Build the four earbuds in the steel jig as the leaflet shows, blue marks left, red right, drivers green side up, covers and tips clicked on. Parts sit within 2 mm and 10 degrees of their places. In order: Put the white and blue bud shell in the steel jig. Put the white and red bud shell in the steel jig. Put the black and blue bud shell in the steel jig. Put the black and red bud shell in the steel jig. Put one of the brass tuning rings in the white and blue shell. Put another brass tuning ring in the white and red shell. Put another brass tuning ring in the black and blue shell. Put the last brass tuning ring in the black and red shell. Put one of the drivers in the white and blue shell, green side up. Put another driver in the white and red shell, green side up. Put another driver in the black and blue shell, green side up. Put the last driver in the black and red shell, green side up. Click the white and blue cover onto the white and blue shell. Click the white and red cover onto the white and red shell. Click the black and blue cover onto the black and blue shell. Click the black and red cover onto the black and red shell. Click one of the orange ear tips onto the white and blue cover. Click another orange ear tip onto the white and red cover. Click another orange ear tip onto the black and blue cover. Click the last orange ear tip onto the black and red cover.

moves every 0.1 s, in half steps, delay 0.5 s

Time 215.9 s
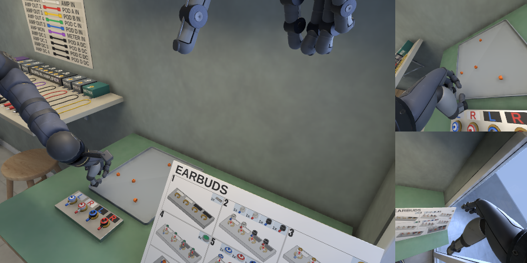C529 R512507306500600500593500537096t515488623i521606624m504606625r487607622l472604602e501490223 L433635402500600500484500401006t517468607i518438608m507457574r490460566l479461559e368555418

L559512491500480500500
L537514494500488500500
L518516496500492500500
L506512499e512504497
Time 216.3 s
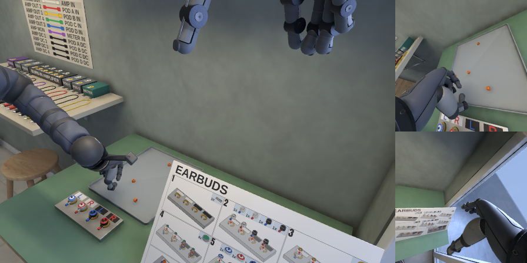C529 R512507306500600500593500537096t515488623i521606624m504606625r487607622l472604602e501490223 L447637400500600500501500400006t517468607i518438608m507457574r490460566l479461559e380569413

L502508499
hold
hold
hold
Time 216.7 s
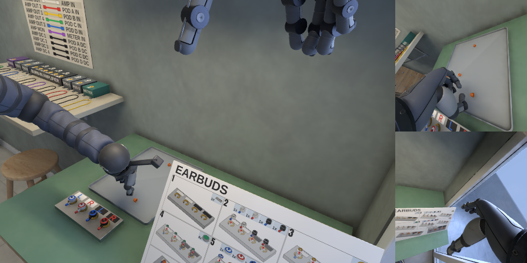C529 R513507306500600500593500537096t515488623i521606624m504606625r487607622l472604602e501490223 L456640399500600500512500401006t517468607i518438608m507457574r490460566l479461559e389577409

hold
hold
L500488500t500501500i500499500
L500476500502504499500
L500476500502518499500t500501500
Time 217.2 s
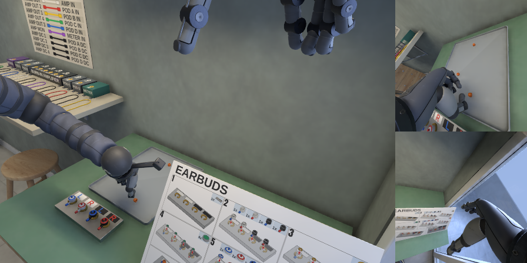C529 R512507306500600500593500537096t515488623i521606624m504606625r487607622l472604602e501490223 L457641399500600500512500401006t517468607i518438608m507457574r490460566l479461559e389577409

L502484499500534500500t500501500
L504494500500548500500
L504504500500554500500
L502510499500550500500
L499512498499540498500
